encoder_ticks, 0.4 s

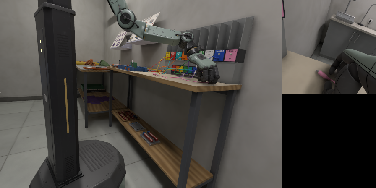R joints 52 25 57 -32 -56 80, 430 -564 849, 24 -11 -97, -42 -91 0, 11, tips 22 35 129, 24 77 131, 8 52 88, -13 49 79. Torso joints 792. Base. Camera -312 -827 934, 69 69 -23, 72 -69 7
2638,2327,2699,1682,1414,2961,11,22,35,129,24,77,131,8,52,88,-13,49,79,792,0,0,2048

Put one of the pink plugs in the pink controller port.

2648,2274,2817,1725,1405,2922,10,22,35,129,24,77,131,7,52,89,-13,49,79,792,0,0,2048
